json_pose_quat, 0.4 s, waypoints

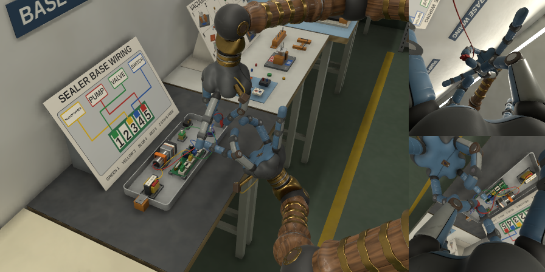R 708 -58 185, 6 0 -100, 100 4 6, 2, tips 0 -11 179, 142 0 159, 0 11 179, -146 0 157. L 664 -58 179, 67 1 74, -2 100 0, 28, tips 0 24 163, 146 0 157, 0 -23 162, -146 0 158. Base. Camera 321 750 873, 37 -67 -64, -88 -48 -1
{"right": {"position": [0.708, -0.058, 0.185], "rotation": [0.020, 0.693, 0.720, 0.022], "gripper": 0.002, "thumb": [0.000, -0.011, 0.179], "index": [0.142, 0.000, 0.159], "middle": [0.000, 0.011, 0.179], "ring": [-0.146, 0.000, 0.157]}, "left": {"position": [0.664, -0.058, 0.179], "rotation": [0.932, -0.004, 0.362, 0.008], "gripper": 0.028, "thumb": [0.000, 0.024, 0.163], "index": [0.146, 0.000, 0.157], "middle": [0.000, -0.023, 0.162], "ring": [-0.146, 0.000, 0.158]}, "base": [0.000, 0.000, 0.000]}

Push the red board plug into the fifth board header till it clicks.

{"right": {"position": [0.801, -0.069, 0.160], "rotation": [0.004, 0.699, 0.715, 0.023], "gripper": 0.000, "thumb": [0.000, 0.009, 0.166], "index": [0.143, 0.000, 0.158], "middle": [0.000, -0.019, 0.158], "ring": [-0.147, 0.000, 0.156]}, "left": {"position": [0.600, -0.040, 0.171], "rotation": [0.857, 0.089, 0.501, -0.080], "thumb": [0.000, 0.024, 0.162], "index": [0.146, 0.000, 0.158], "middle": [0.000, -0.024, 0.162]}}
